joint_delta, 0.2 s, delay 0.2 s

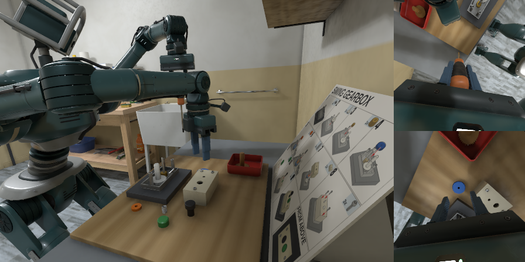R joints 98 11 -97 70 -81 88 18, 529 -23 932, 0 0 -100, 66 -75 0, 50. L joints 141 22 -123 90 137 -83 148, 442 101 1109, 0 -2 -100, -99 -13 0, 29. Torso joints 336. Base. Camera 641 -580 1159, -20 94 -26, 98 20 -6

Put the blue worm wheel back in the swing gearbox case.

R463501481507474462506500 L500500500500500500500472 B500500500
